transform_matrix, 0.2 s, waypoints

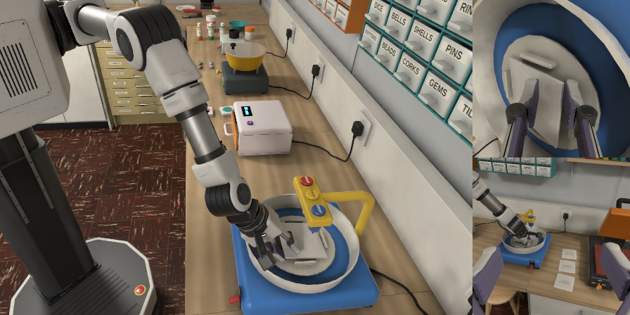R 545 -281 471, 54 84 -7, 84 -53 9, 96. L 739 235 100, 44 41 -80, -56 -57 -60, 26. Camera 911 -187 709, -47 62 -63, 78 62 3
right matrix: -0.042 0.841 0.540 0.545 0.109 -0.533 0.839 -0.281 0.993 0.094 -0.070 0.471; gripper: 0.096
left matrix: 0.699 -0.563 0.441 0.739 -0.715 -0.566 0.411 0.235 0.018 -0.602 -0.798 0.100; gripper: 0.026

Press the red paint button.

right matrix: -0.043 0.840 0.540 0.545 0.110 -0.533 0.839 -0.282 0.993 0.096 -0.070 0.471
left matrix: 0.699 -0.577 0.422 0.732 -0.715 -0.582 0.389 0.228 0.021 -0.573 -0.819 0.101
